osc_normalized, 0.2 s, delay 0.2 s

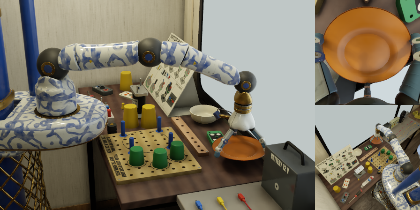R 705 -47 52, 0 0 -100, 82 57 0, 142, tips 0 -100 134, 86 49 136, -86 49 135. Base. Camera 470 -1450 799, -3 92 -38, 100 4 0

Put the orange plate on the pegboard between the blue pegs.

[-0.233, 0.082, 0.090, -0.002, 0.001, 0.135, -1.00, 0.000, 0.000, 0.000, 0.000, 0.000, 0.000, 0.000, 0.000, 0.000, 0.000, 0.000, 0.000]
